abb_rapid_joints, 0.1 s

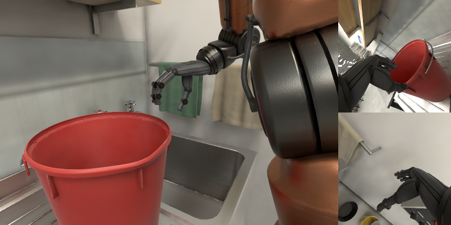R joints -25 29 21 91 -59 60 67, 484 64 1359, 0 0 -100, 100 0 0, 81, tips 13 -10 103, 18 89 104, 3 90 105, -11 90 102. L joints 7 11 -18 131 120 -86 -19, 184 433 1207, -30 23 -93, 75 -55 -38, 51, tips 13 -8 105, 18 -71 106, 3 -71 105, -10 -71 102. Torso joints 303. Camera -182 203 1324, 80 51 -31, 53 -85 -1
T_ROB_R: MoveAbsJ [-25.2,28.5,21.5,90.6,-58.7,59.8,66.5], vmax, fine, tool0;
T_ROB_R: g_MoveTo 80.6;
T_ROB_R: Set_thumb [12.5,-10.3,103.3];
T_ROB_R: Set_index [17.8,89.0,104.3];
T_ROB_R: Set_middle [3.3,89.6,105.3];
T_ROB_R: Set_ring [-10.6,89.9,102.2];
T_ROB_L: MoveAbsJ [6.8,11.3,-18.2,131.1,120.0,-86.3,-19.3], vmax, fine, tool0;
T_ROB_L: g_MoveTo 51.0;
T_ROB_L: Set_thumb [12.7,-7.5,104.7];
T_ROB_L: Set_index [17.7,-71.2,105.6];
T_ROB_L: Set_middle [3.4,-71.1,105.2];
T_ROB_L: Set_ring [-10.5,-71.5,102.2];
Set_torso [303.0];

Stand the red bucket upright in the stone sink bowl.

T_ROB_R: MoveAbsJ [-25.3,28.6,21.5,90.5,-58.7,59.8,66.5], vmax, fine, tool0;
T_ROB_L: MoveAbsJ [8.4,14.2,-19.0,132.2,118.8,-81.9,-16.9], vmax, fine, tool0;
T_ROB_L: g_MoveTo 51.4;
T_ROB_L: Set_thumb [12.8,-7.2,104.7];
T_ROB_L: Set_index [17.6,-71.3,105.6];
T_ROB_L: Set_middle [3.4,-70.9,105.2];
T_ROB_L: Set_ring [-10.5,-71.3,102.2];
